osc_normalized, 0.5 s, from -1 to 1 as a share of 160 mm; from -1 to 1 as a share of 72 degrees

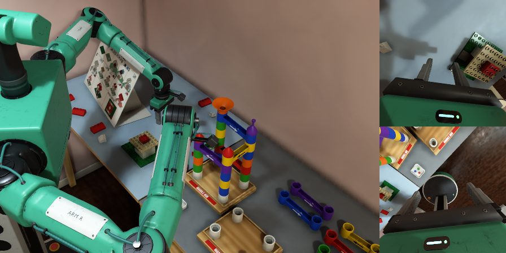R 484 -129 369, 0 0 -100, 0 -100 0, 110. L 448 444 108, -1 0 -100, -62 -79 1, 48. Base. Camera 436 -921 1234, 7 75 -65, 100 -8 2

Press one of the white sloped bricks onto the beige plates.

[0.000, 0.000, 0.000, 0.000, 0.000, 0.000, -1.00, 0.377, 0.561, -0.124, -0.001, -0.001, 0.179, 0.12, 0.000, 0.000, 0.000]
